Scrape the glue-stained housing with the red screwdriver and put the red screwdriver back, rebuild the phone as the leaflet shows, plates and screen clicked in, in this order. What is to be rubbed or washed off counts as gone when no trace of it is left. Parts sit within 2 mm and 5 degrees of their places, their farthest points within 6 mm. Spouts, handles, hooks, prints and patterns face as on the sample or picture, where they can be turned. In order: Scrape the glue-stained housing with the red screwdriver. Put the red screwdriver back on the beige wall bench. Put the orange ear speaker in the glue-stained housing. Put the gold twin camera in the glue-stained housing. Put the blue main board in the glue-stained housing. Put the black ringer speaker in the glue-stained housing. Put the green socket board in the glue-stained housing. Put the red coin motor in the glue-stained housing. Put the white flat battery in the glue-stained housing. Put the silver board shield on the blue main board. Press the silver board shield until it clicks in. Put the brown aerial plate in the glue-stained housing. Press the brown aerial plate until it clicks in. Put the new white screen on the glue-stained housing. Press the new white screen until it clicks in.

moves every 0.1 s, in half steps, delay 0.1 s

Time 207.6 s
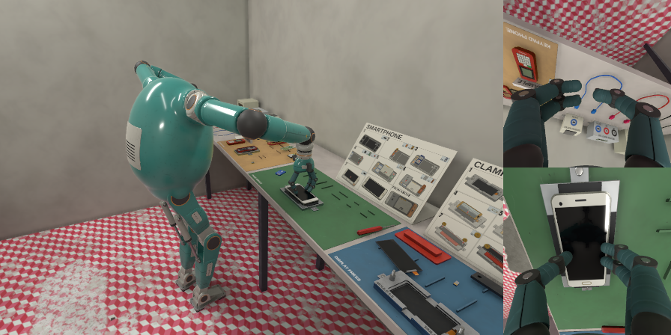C524 R553645514502600501591498541042t500469645i512528646m488528646e502561465 L430626711535592517434511574014t500516629i512485631m488485631e342541694

hold
Ri500502500
hold
Rt500501501
R499514498502500499500i500502501m500502501 Lt500504500i500496500m500496500
R499504498 Lt500512501i500488500m500487500
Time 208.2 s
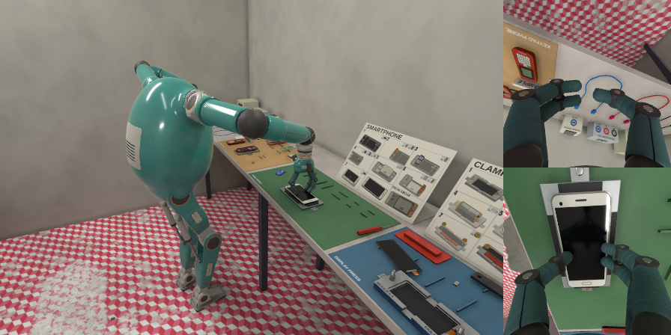C524 R553645514501600500591499541042t500470645i512529646m488529646e502561465 L430626711535592517434511574016t500517629i512484631m488484631e342541694

R497490499t500501501i500502501m500502501 Lt500518504i500480505m500480505
R492460501503500497500 Lt500516504
R480430505504500494500t500496500i500504500m500504500 Li500490503
R459416507505500491500t500487500i500511500m500512500
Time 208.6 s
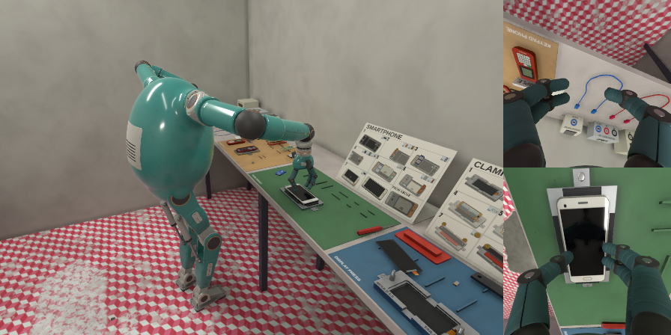C524 R551637515504600502591496541044t500470646i512531647m488531647e497562462 L430626711535592517434511574053t500535633i512466635m488466636e342541694

R443414510506500489500t500479500i500519500m500519500 Lt500501501m500499500
R441422509505500487500t500480500i500519500m500519500
R444436508505500487500t500487499
R459458507505500491500
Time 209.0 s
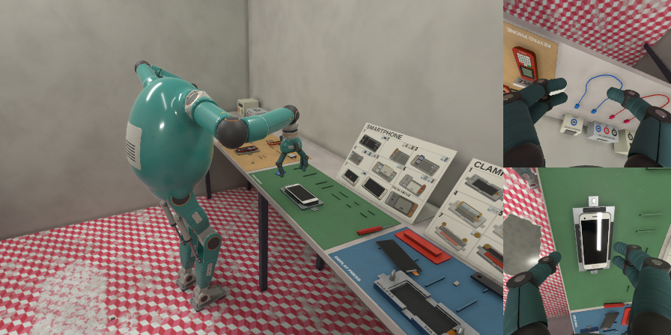C524 R539621517513599507590485541086t500448646i512551647m488551647e484566454 L430626711535592517434511574055t500536635i512465635m488465636e342541694

R474476505502500495500
R488488503
hold
hold
